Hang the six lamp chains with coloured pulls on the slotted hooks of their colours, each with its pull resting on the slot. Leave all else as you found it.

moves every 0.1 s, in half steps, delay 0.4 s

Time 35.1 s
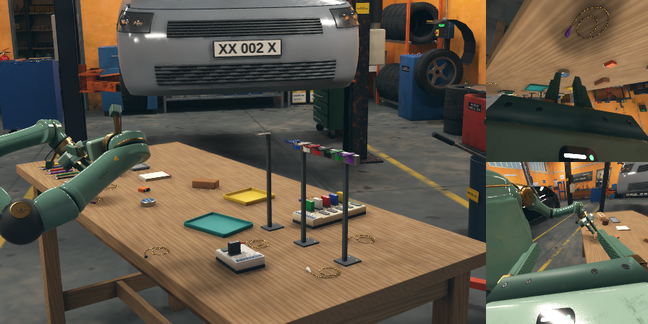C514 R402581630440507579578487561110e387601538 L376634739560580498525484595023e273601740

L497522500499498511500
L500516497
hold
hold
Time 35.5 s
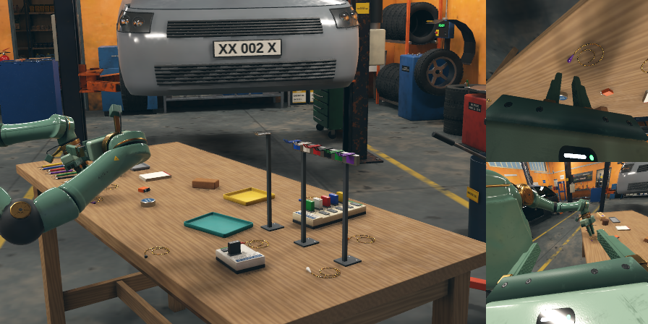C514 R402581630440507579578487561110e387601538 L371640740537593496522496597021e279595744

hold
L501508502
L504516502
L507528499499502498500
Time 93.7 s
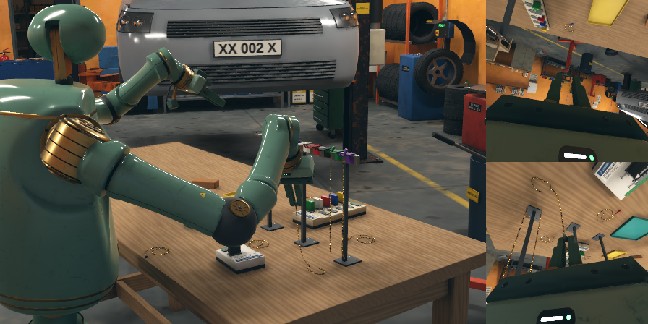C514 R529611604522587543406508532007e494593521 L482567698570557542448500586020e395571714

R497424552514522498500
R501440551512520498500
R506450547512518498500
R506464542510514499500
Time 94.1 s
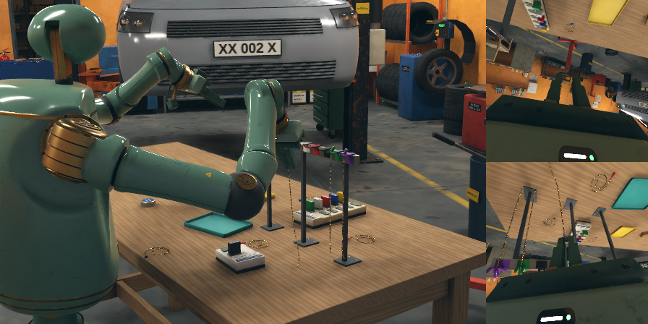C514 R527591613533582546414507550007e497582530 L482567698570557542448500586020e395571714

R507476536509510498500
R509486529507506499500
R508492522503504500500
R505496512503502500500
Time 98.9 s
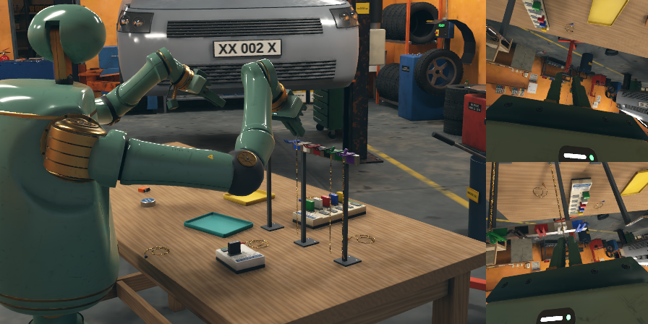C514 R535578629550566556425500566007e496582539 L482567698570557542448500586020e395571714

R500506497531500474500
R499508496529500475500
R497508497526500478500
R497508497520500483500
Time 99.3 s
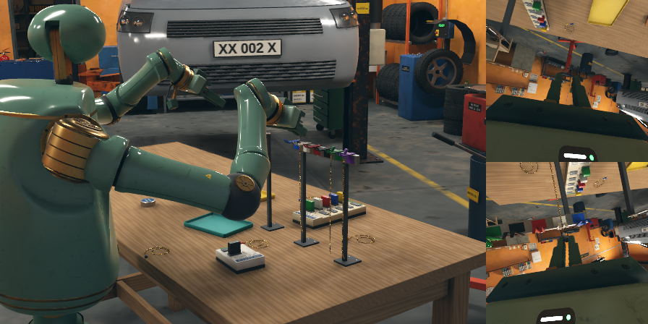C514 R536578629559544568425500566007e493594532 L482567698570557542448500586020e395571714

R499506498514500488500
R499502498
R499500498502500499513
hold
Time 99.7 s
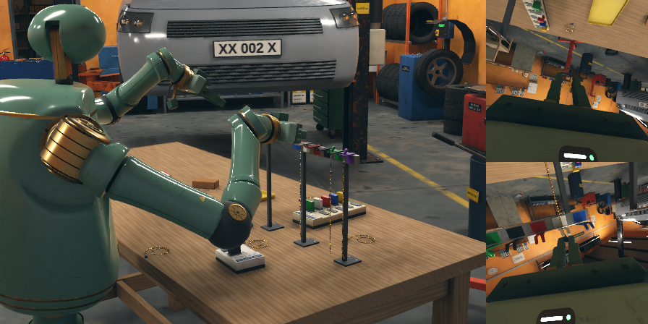C514 R536580629565520574425500566007e488605527 L482567698570557542448500586020e395571714

hold
hold
hold
hold
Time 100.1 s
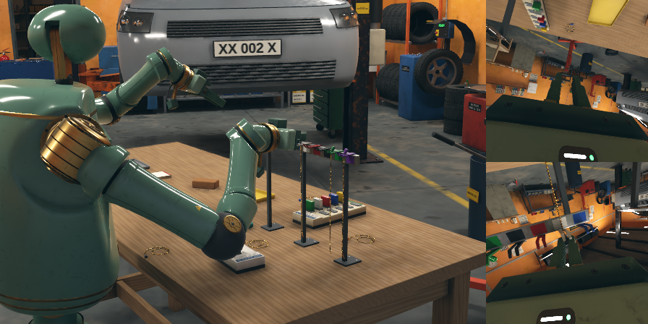C514 R536581629565514574425500566007e487606526 L482567699570557542448500586020e395571714

hold
hold
hold
hold
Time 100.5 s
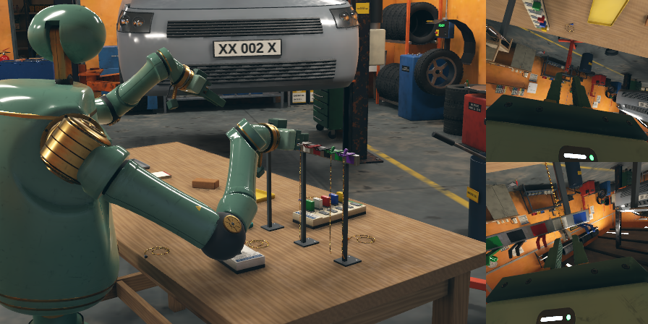C514 R536581629565515574425500566020e487606526 L482567698570557542448500586020e395571714

hold
hold
hold
hold
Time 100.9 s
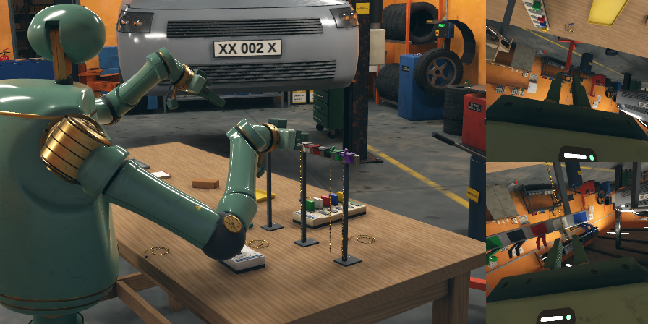C514 R536581629565515574425500566020e487606526 L482567698570557542448500586020e395571714

hold
hold
hold
hold
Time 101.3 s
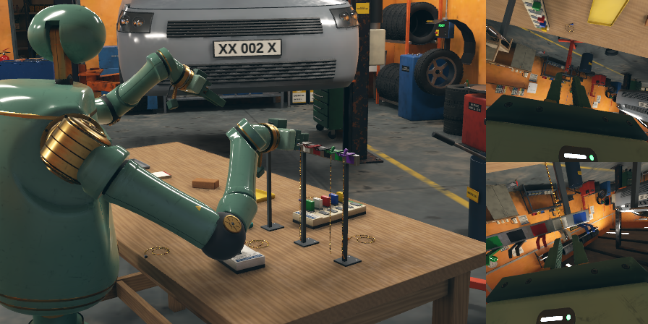C514 R536581629565515574425500566020e487606526 L482567698570557542448500586020e395571714

R497494497 L498504491500500503500
R495488491 L494510481501504507500
R493480480498502501500 L492518465500508513500
R491476468498504504500 L489526449501512517500
R494472450496508508500 L487536432501516523500
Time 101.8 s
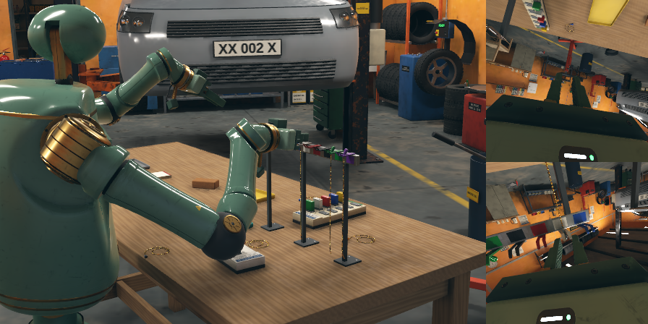C514 R536581629565515574425500566020e487606526 L482567698570557542448500586020e395571714

R497474432493510514500 L484544419499518527500
R500478413490514516500 L483548412499522530500
R501484399490518519500 L481550409499524530500
R505488391488522520500 L479552407498526528500
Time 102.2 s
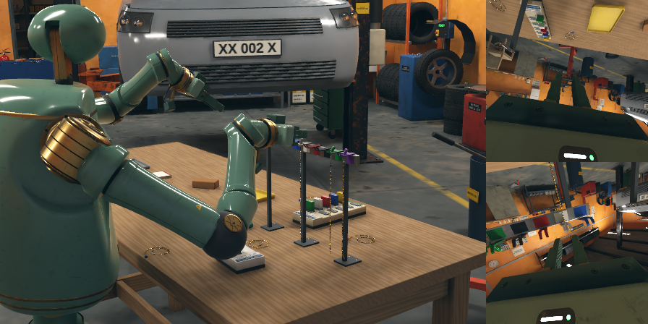C514 R534577624566517573426499567020e488605523 L480571690567564538454495589020e399570713

R506492390488524520500 L479552407495526528500e553500479
R506492390488524520500 L481550409495526528500e556506476
R505492388490526519500 L481550409495528528500e558506469
R507490387489528518500 L478550409495528525500e554512470
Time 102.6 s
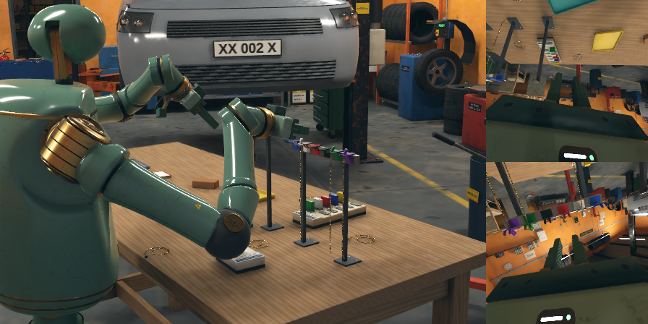C514 R534572605571529564434495575020e489601514 L477582672558577528470488595020e409568710

R505492385490528516500 L475552409494530524500e551520467
R508492386489528515500 L473552410491530523500e547530466
R508492386490530513500 L471550410490530522500e544536463
R507490387491530511500 L465550412490530519500e539544462
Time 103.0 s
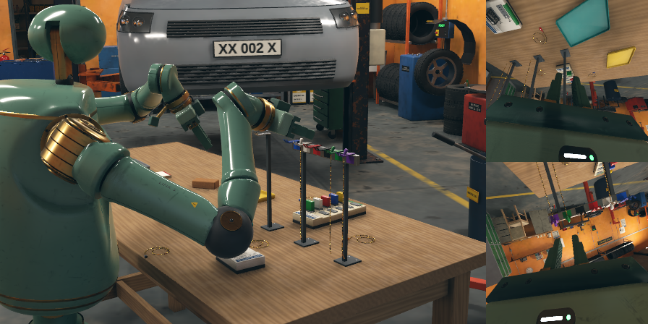C514 R535571582576543548449493586020e490595502 L474592653546587515492487599020e421570705

R505492394491530508500 L466548419490530516500e531548463
R503492408492526506500 L467540431489526515500e524546467
R505494425494522505500 L473532444491520511500e518540472
R503496448495516504500 L480522461494514508500e510530478
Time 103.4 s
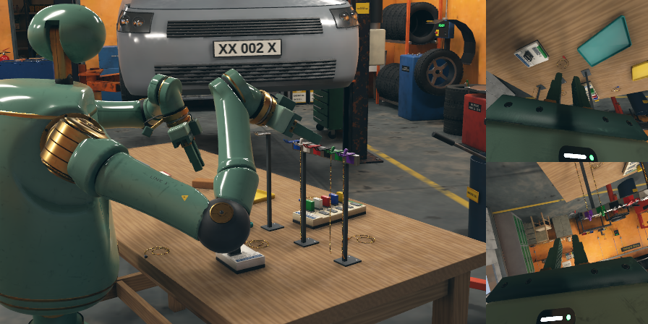C514 R537569559580553529468495595020e487587488 L468603634533594501515493599020e430576697

R500496466497510503500 L486514475497510505500
R499498483 L492506488
hold
L500500500
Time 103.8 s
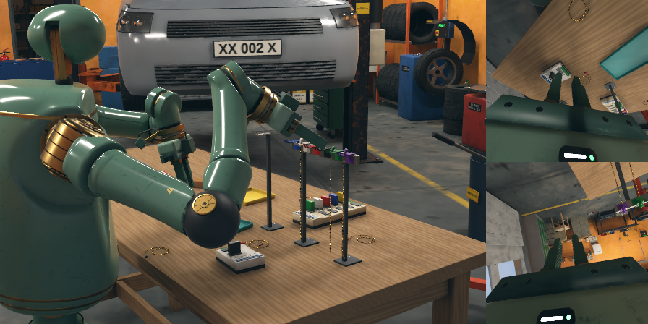C514 R538567541581557513485499599020e484581479 L462612621524597491532502595020e434585691

hold
hold
hold
B499501498
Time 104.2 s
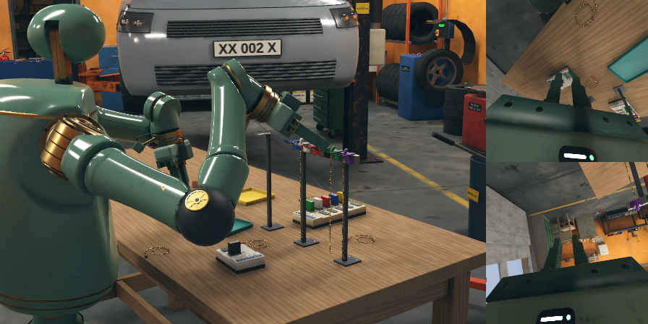C514 R538567538581558510487500599020e483580477 L461613618522597489534503594020e435586690

B497506490
B494513479
B490520467
B487527457
B485534446
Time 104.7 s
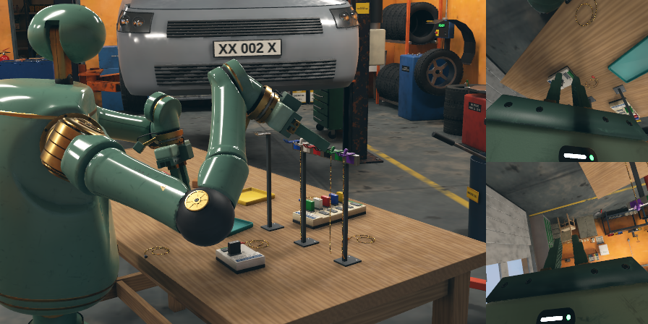C514 R537567537581558509489500599020e481580477 L461613618521597489535503594020e435586690

R498498501 B483539437
B481543430
B479547425
B478550421
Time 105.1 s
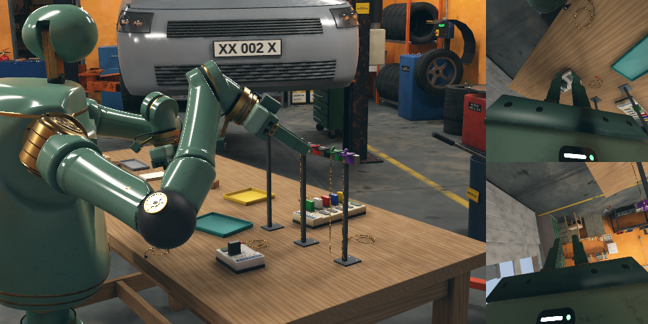C514 R523567528582558500500500600020e461580475 L457613617520597486546503589020e440586692

B478550420
B478551419
B479550421
B479548423
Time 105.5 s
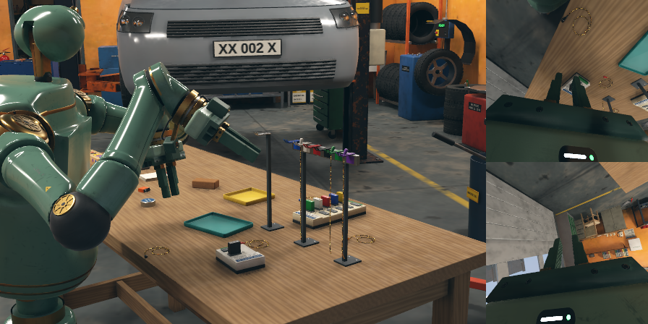C514 R497567516580558482521500598020e424580477 L451613617517597482564503577020e450586694

B480544429
B482540435
B484535444
B487529454
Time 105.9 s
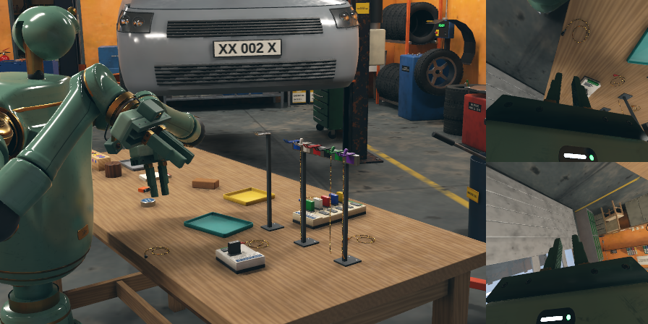C514 R466567510574557465543500590020e387580488 L445613619512597479580503560020e461586693

B489523464
B492515475
B496508487
hold
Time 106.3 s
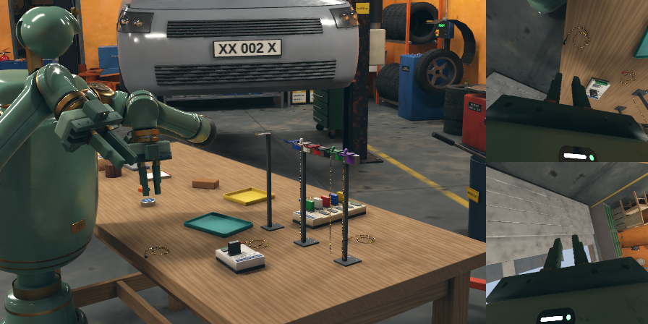C514 R443567510567558453558500582020e361580502 L440613621509597477589503546020e469586691

hold
hold
hold
hold
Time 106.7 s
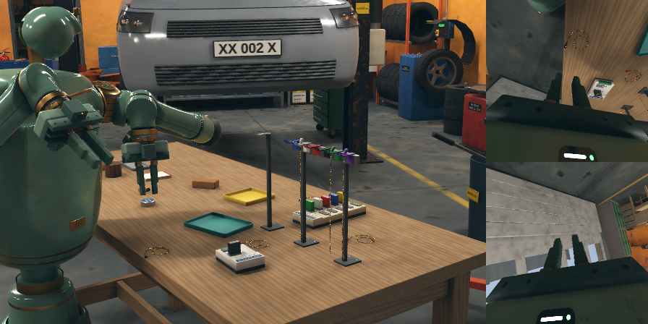C514 R436567510565557450561500579020e354580506 L439613621508597477591503542020e471586690

hold
hold
L497508500
L496518498500502500500
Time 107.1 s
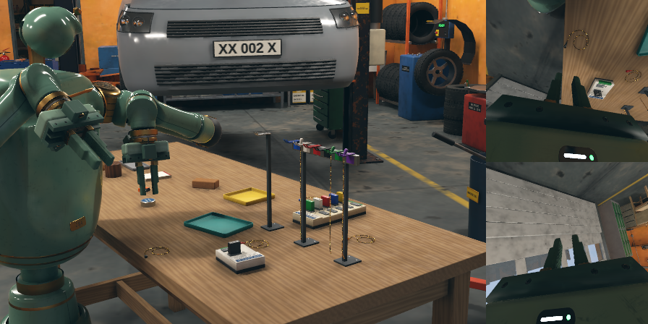C514 R436567510565558450561500579020e355580506 L439613621507597477591503542020e471586690

L495534497
L492548496499504498500
L489564496496504498500e466576513
L488574495494506500500e454590520
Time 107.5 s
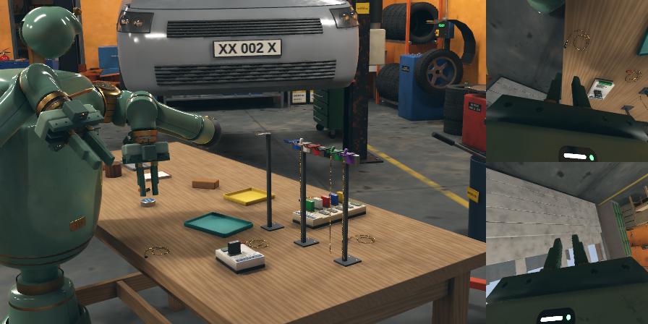C514 R437567510565558450561500579020e355580506 L439615621507597477591503542020e470587690

L488578495493506498500e445592525
L490574495493504498500e444582529
L493560495493502498500
L496546495
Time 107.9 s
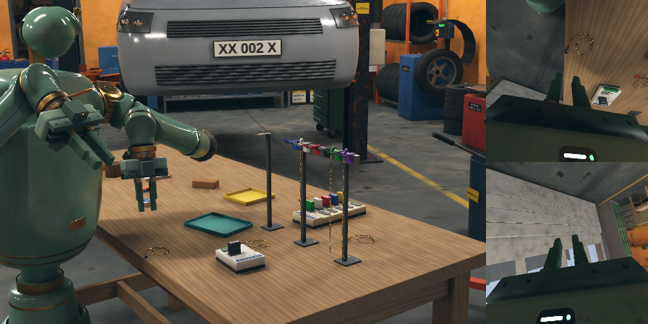C514 R437567510564558450561500579020e355580506 L437628620507597475592504538020e464601693

L499530498496500498500
L499516498497500500500
L500508500
hold
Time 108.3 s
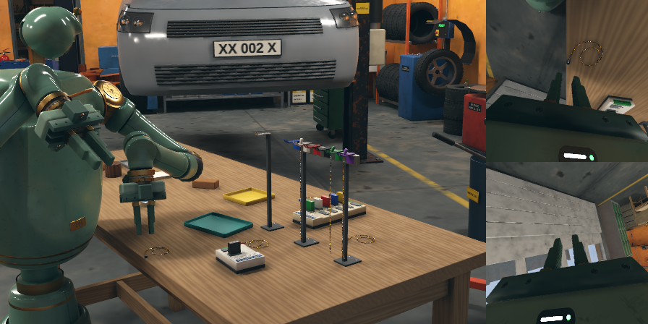C514 R437567510565558450561500579020e355580506 L435641619507596471593504536020e454615697

hold
L500498500
L500500500
L500506497
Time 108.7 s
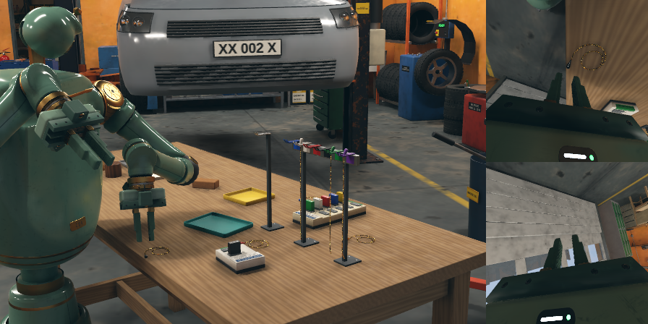C514 R437567510565558450561500579020e355580506 L435643619507595470593504536020e452617699

L500514497500502500500
L502528496
L503536495500502500500
L502536493500502500500
L502530493
L500522494e483514504
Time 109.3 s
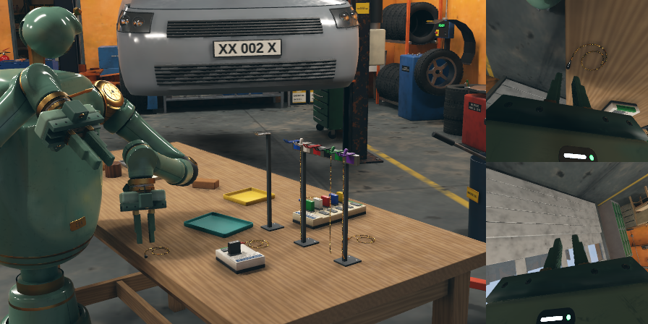C514 R437567510564558450561500579020e355580506 L435645618507595470594504535020e450618699

L500516497e485512504
L499510498
L500510500
hold
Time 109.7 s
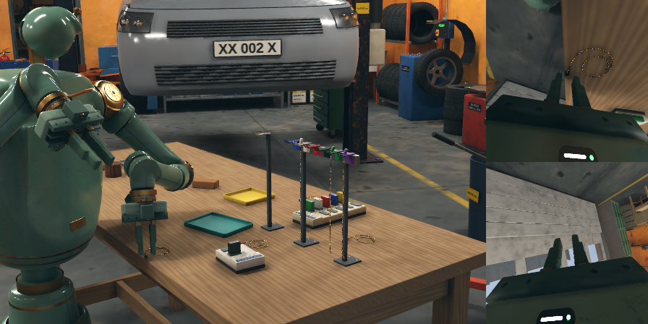C514 R437567510564558450561500579020e355580506 L436653617506595471594504534020e447621700

hold
L499510498498500501503
L499510498498500501503
L500510500501500502500
